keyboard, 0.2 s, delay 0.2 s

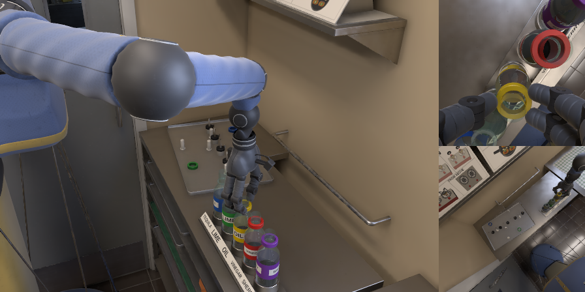R 66 727 952, 3 100 0, -60 1 -80, 32, tips 0 -28 177, 15 27 178, -15 27 178. Base. Camera 919, 0 50 86, 100 0 0

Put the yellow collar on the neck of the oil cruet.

> f1 x15
